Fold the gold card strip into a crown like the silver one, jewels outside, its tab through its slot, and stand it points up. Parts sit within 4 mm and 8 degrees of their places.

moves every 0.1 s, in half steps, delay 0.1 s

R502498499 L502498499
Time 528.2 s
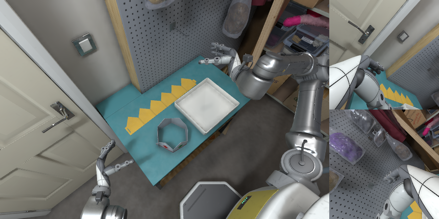C561 R540620379415519550553517583104t509490633i525612635m507613635r489613631e644630362 L450673293564523574577492436104t509510633i525388635m507387635r489387631e458716172

R506510495495500494500 L490506500496502495500t501496501i500504501m500504500r500504500
R515528493488500482500 L474520503493508488500t501493501i500507501m500507500r500507500
R525550493479498471500 L452532501484510477500t501491500i500509500m500510500r500510500
R533570493470498463500 L431542497473508468500t502490500i500510500m500510500r500510500
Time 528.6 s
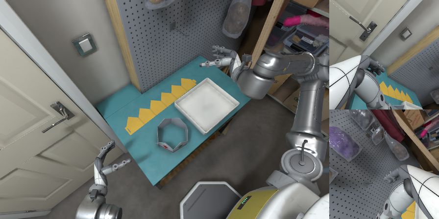C561 R543627378418534547554518582104t509490633i525612635m507613635r489613631e646630361 L444677294569521569572481433091t510503634i525396636m506395635r489394631e455712172

R540582495465498461500 L419546489466502465500t502490500i500510500m500511500r500510500
R542586501465498464500 L416544483464498465500t502490500i500510500m500511500r500510500
R548584508465498470500 L418544479462494466500t502490500i500510500m500511500r500511500
R551582515465498477500 L420544478461490468500t502490500i500510500m500510500r500511500
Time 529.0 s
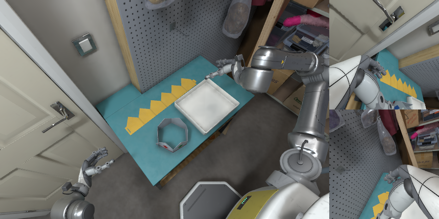C561 R553648378431564533559524577104t509490633i525612635m507613635r489613631e653630358 L426688290575518564561445443065t512490634i525409636m506409635r489408631e448701173

R556578527466502484500 L425548481463488468500t502490500i500510500m500510500r500511500
R560574539465504492500 L426554486465484470500t502490500i500510500m500511500r500511500
R562564553463506505500 L432564493466480468500t501491500i500510500m500511500r500511500
R564548569461510516500 L443570503468476467500t501491500m500505500r500505500
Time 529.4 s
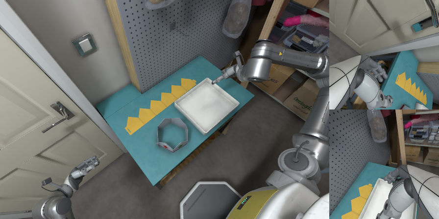C561 R565665386435574515562541567104t509490633i525612635m507613635r489613631e666627349 L409700288572516567548418468039t514477634i525422636m506423635r489422631e443694179

R559526578466514528500 L456576516472474466500t500498500i500505500m500504500r500504500
R551508585468518537500 L472582528476470468500t500497500
R540494584470522543500 L488584539482466468500i500504499r500502500
R531486578476526546500 L502580547487464469500t501490498i500507498m500503499
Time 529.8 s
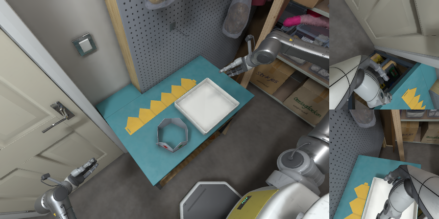C561 R574668402421561506556568547104t509490633i525612635m507613635r489613631e673620341 L402716292562512578531405490030t515473634i525427636m506426635r489426631e443694186

R524480571477526547500 L511568545493466472500t500499500i500500499m500501500
R518478563477526547500 L512550537496472480500i500497500
R511476558478528546500 L511530522498482488500i500496501
R508476553480530545500 L506512508499492496500i500499501
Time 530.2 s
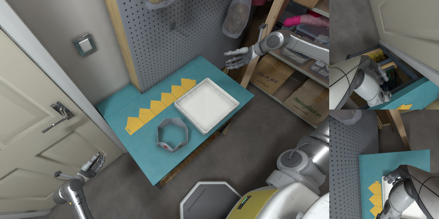C561 R579662420406529516532593520104t509490633i525612635m507613635r489613631e674619339 L403729303544506590513401500027t515471634i525427635m506428635r489427631e447703192

R504476549480530545500
R498476545481530546500 L500498497
R495478541480532545500
R492478538479532543500
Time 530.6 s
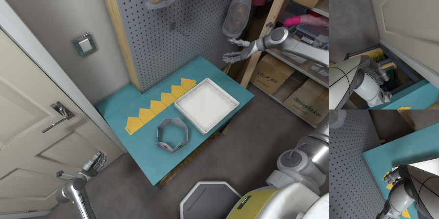C561 R579657430406504533505600503104t509490633i525612635m507613635r489613631e674621340 L403730303543506590513401501028t515472634i525427636m506428635r489427631e448703192

R489480534479532543500
R485480533479532543500
R481480531479534543500
R479478528477534542500
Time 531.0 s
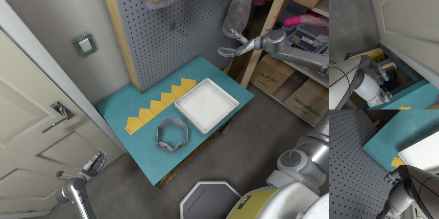C561 R577652441422481559467594487104t509490633i525612635m507613635r489613631e673625342 L403730303543506590513401501028t515472634i525427636m506428635r489427631e448703192

R475482523476534540500
R470486520475534539500
R467488517472534536500
R463490512470534535500
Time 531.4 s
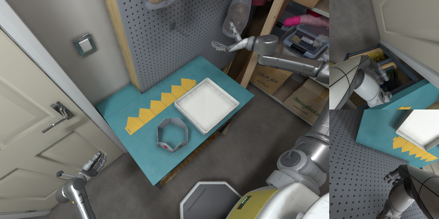C561 R572649449447476581438577482104t509490633i525612635m507613635r489613631e671631346 L403730303543506590513401501028t515472634i525427636m506428635r489427631e448703192

R458494506468534534500
R453502502466532531500e468546534
R447510495462530529500e460542536
R442522486456528526500
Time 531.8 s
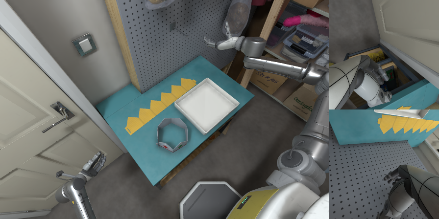C561 R565651451471489595420557482104t509490633i525612635m507613635r489613631e667638351 L403730303543506590513401501028t515472634i525427636m506428635r489427631e448703192

R438530475455524521500
R436542467451520517500
R439552460448514512500
R440558456445508509500
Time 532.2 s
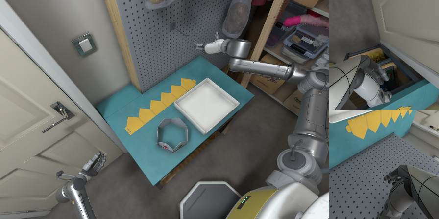C561 R550663445488526596409536479104t509490633i525612635m507613635r489613631e654644360 L403730303543506590513401501028t515472634i525427636m506428635r489427631e447703192

R443562453445504506500
R448564452447500502500
R451566453449494501500
R454568450449492501500
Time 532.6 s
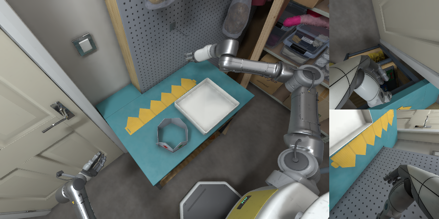C561 R538679434487561578408523467104t509490633i525612635m507613635r489613631e644647364 L403730303543506590513401501028t515472634i525427636m506428635r489427631e448703192

R458570452448490499500
R458570452446488498500
R458570452446486498500
R459572451446484498500
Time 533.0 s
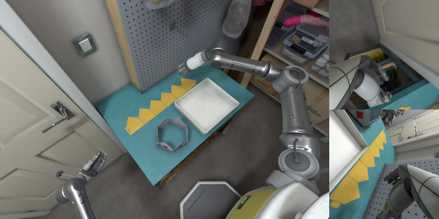C561 R529694424484584551412511454104t509490633i525612635m507613635r489613631e635650367 L403730303543506590513401501028t515472634i525427636m506428635r489427631e447703192

R466562455453484497500
R472550463462486498500
R484530477476492499500
R495512488
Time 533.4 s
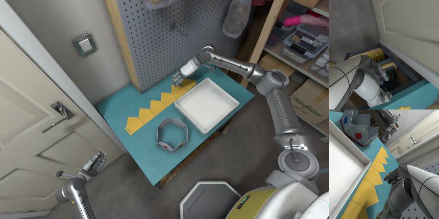C561 R522708414481596518418495443104t509490633i525612635m507613635r489613631e620660369 L403730303543506590513401501028t515472634i525427636m506428635r489427631e448703192

hold
hold
hold
hold
hold
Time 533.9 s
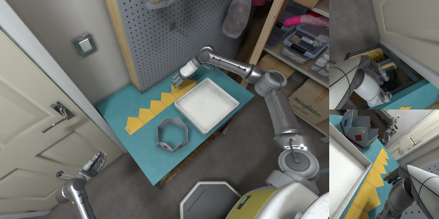C561 R522709414481597518418495443104t509490633i525612635m507613635r489613631e620660369 L403730303543506590513401501028t515472634i525427636m506428635r489427631e448703192

R502496499 L502496499
hold
hold
R502502499
R502526499
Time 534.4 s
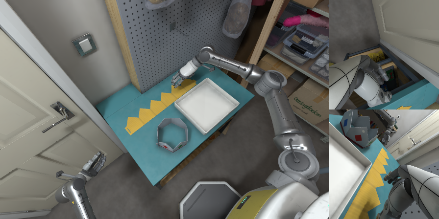C561 R522708414481597518418495443104t509490633i525612635m507613635r489613631e620660369 L403730303543506590513401501028t515472634i525427636m506428635r489427631e447703192

R502550496
R503562497
R503564497
R500554497
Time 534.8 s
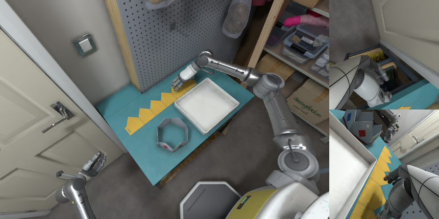C561 R522720414481597518418495443104t509490633i525612635m507613635r489613631e619667368 L403730303543506590513401501028t515472634i525427636m506428635r489427631e447703192

R500542497e483520498
R500530497e484512500
R499520498
R482510500500498500500
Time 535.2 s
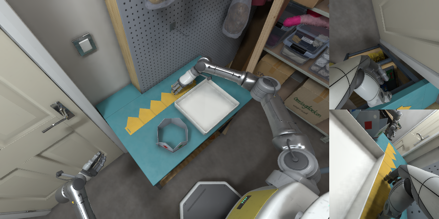C561 R522729414481597518418495443104t509489633i525612635m507613635r489613631e618670368 L403730303543506590513401501028t515472634i525427636m506428635r489427631e448703192

R463506499 L502498499
R444506479500498500500
R433504456500498500500t501504501
R432504442t501505502
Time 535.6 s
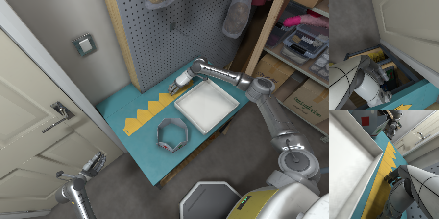C561 R513729411481597518419495442104t508486632i524612635m507613635r489613631e610671368 L403730303543506590513401501028t515472634i525427636m506428635r489427631e448703192

R430504436t501506502e459508497
R431504435t501507502e459504497
R434504438t501507502i501500500e455510496
R445504449t501508503e459510495
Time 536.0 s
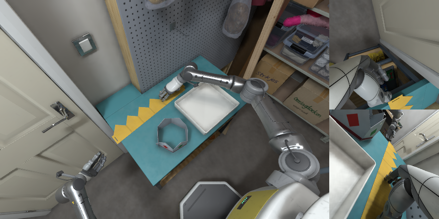C561 R500729400482597518419495442104t508486632i524613635m507613635r489613631e604671367 L403730303543506590513401500028t515472634i525427636m506428635r489427631e448703192

R459504459e468506495
R478496477t501508502i502500500
R494484489t501508502
R499456496
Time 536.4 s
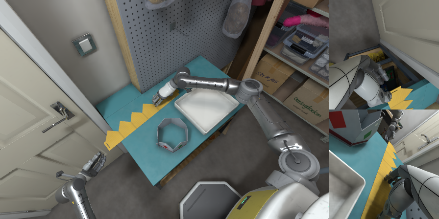C561 R490729392482597518419496442104t509492634i526613635m507613635r489613631e599671367 L403730303543506590513401500028t515472634i525427636m506428635r489427631e447703192

R502428499t500499500i499500500
R503420497t499495499
R503430497t499495499
R502460499
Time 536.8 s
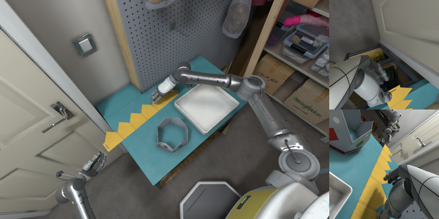C561 R490714392481597518419495442104t509492634i525612635m507613635r489613631e600664368 L403730303543506590513401500028t515472634i525427636m506428635r489427631e447703192

R500486500
hold
R502498499
hold
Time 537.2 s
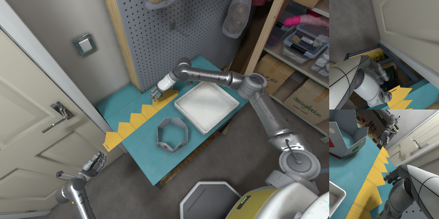C561 R490711392481597518419495442104t509490633i525612635m507613635r489613631e600664368 L403730303543506590513401500028t515472634i525427636m506428635r489427631e448703192

hold
L503498497
R503498497
hold
L502496499
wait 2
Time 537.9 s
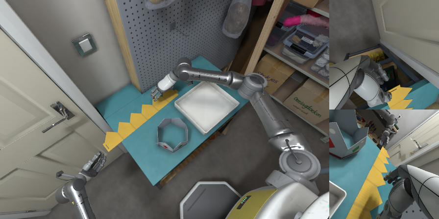C561 R491711392481597518419495442104t509490633i525612635m507613635r489613631e601664368 L403729303543506590513401500028t515472634i525427636m506428635r489427631e448703192

R509478485501494502500t501505501i500495501m500496500r500497500 L519504523500498500500t501496500i500504500m500504500r500504500
R514454470502486506500t501509501i500492501m500493500r500493500 L536508550t501495500i500506500m500505500r500505500
R521432457503480510500t502511500i500490500m500491500r500490500e525476505 L542506564500498500500t501495500i500506500m500505500r500505500
R527420447505476512500t502510500i500490500m500490500r500490500e531466506 L540504565t501496500i500506500m500505500r500505500
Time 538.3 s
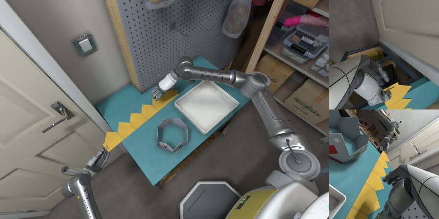C561 R493703386476595518425493435089t510499634i525603636m506606635r489606631e605660369 L409731312542506590512401501018t516467634i525433636m506432635r489431631e449705197

R526414443505474512500t501509500i500490500m500489500r500490500 L533502556t501496500i500506500m500505500r500505500
R526414440503472510500t501509500i500490500m500489500r500490500 L521502542t501496500i500506500m500505500r500505500
R524412441503472510500t502510500i500490500m500489500r500489500 L514500527t501496501i500506500m500505500r500505500
R526412443503472510500t502510500i500490500m500490500r500489500 L509498514t501496501i500506500m500505500r500505500
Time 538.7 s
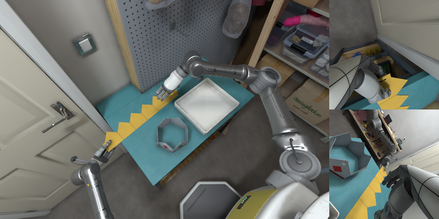C561 R498684374464592516440490421064t512511634i525590636m506592635r489592631e613654370 L414732322542506590512401501007t516462634i525440636m506439636r489438631e451706204

R527412442505470512500t502510500i500490500m500490500r500489500 L504498505t501495500i500505500m500505500r500505500
R526412440505468512500t501509500i500489500m500489500r500490500e504472499 Lt501493499m500505499r500505500e502498509
R526412443503468510500t501509500i500489500m500489500r500490500e502470499 Lt501495498i499504498m500501499r500506500
R526412443505468509500t501509500i500494500m500489500r500489500 L502498499503498500500t501488495i498509496m500502498r500506500
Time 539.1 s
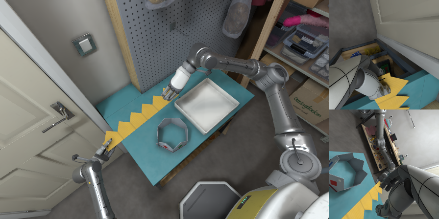C561 R503665361453588510461489409038t514523634i525576636m506578635r489579631e616647370 L414732323542506591512401501000t517458635i525444636m506443635r489444632e451706205

R526414443506468511500t501508500i500494500m500495500r500495500 L502494499508498506500t502480492i497512494m500504497
R524412441506468511500t500503500m500496500r500496500 L502488499513500513500t502479492i497513495r500504498
R524412441508470509500t500499500m500499500 L502482496521500519500t502479492r500505498
R524412441509470511500t500505499i500496499m500497500e480468498 L503484495525500524500t502480492i497513494
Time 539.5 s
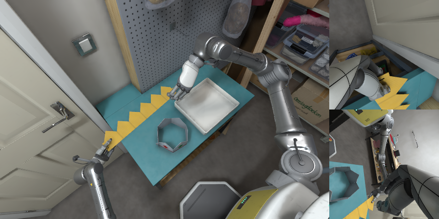C561 R508646349445583503483493402026t515529634i525571636m506571635r489572631e615641369 L414730323541501591521403491000t517457634i524444636m507444634r489447632e453709202

R524412441509470511500t500502500i500500499m500499500e482466497 L503486495529500526500t501480492i497514494r500503498
R526412443512472511500i500501500e476464496 L505486496529500526500t501480492r500504498
R526412443512472511500m500501500e475464495 L505486496529500526500t501480492r500503499
R524414441512474511500e474462493 L505486493529498526500t501480492r500502499
